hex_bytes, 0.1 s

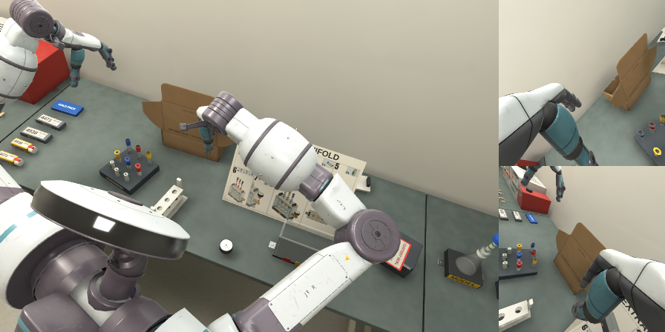R -45 797 768, 0 100 2, -21 -2 98, 21, tips 22 28 154, 22 86 155, 9 54 93. L -436 742 986, 0 100 0, -62 0 -79, 119, tips 21 14 152, 30 -130 154, 6 -130 154. Camera 1063, 8 76 65, 99 -11 0

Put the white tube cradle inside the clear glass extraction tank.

8527FD85C7F77F771FDFD7F47B881A7E887E81A7F38008198017FF800800800800000800800800800800800800800800
